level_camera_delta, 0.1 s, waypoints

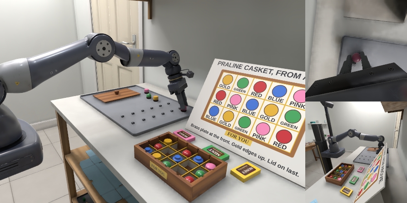R 149 358 939, 31 94 -15, -45 1 -89, 28. Base. Camera 393, 0 34 94, 100 -1 0

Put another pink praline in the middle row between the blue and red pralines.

R499484497500500501497 B500500500
